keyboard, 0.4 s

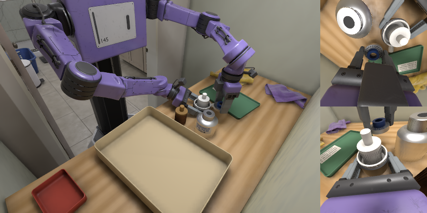R 189 489 558, 89 36 -28, -30 0 -95, 77. L 252 430 508, 0 100 0, -7 0 100, 53. Camera 511, 1 66 75, 100 -2 0

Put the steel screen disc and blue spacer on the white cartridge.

R> x9 L> a42 r36 w36 x8
